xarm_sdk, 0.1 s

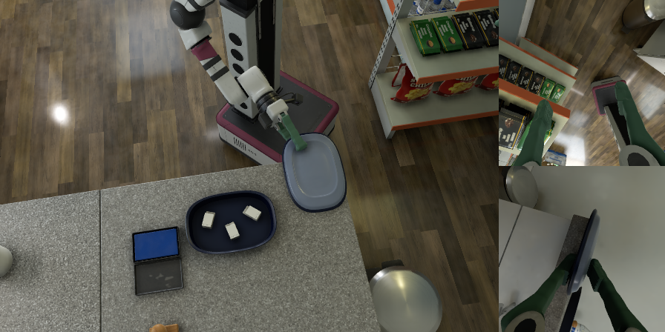R 316 -372 9, 92 -34 -19, 18 -7 98, 19. L 562 212 126, 0 0 -100, 0 -100 0, 100. Camera 539 -814 997, -27 30 -91, 80 60 -4
right.set_servo_cartesian([315.5, -372.2, 8.8, 101.1, -0.2, 69.8])
right.set_gripper_position(160)
left.set_servo_cartesian([561.9, 211.9, 126.3, 180.0, 0.0, 0.1])
left.set_gripper_position(850)

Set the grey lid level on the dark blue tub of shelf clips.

right.set_servo_cartesian([315.6, -372.1, 8.8, 101.1, -0.2, 69.8])
right.set_gripper_position(0)
left.set_servo_cartesian([561.9, 212.1, 126.2, 180.0, 0.0, 0.1])
